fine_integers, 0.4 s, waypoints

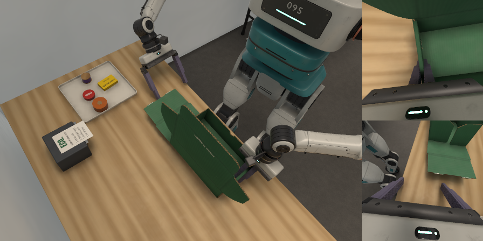R 372 -272 21, 10 64 -77, 99 -14 0, 128. L 494 154 19, 20 -16 -97, -14 -98 13, 9. Base. Camera 925 218 947, -42 -33 -85, -66 75 4
37234,-27212,2150,-19606,-16994,-7182,12789,49435,15412,1925,29745,-1852,3133,894,0,0,0

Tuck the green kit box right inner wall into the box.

37574,-24708,3156,-19967,-17274,-6912,12789,49493,15365,1909,29713,-1844,3146,480,-49,-6,-4
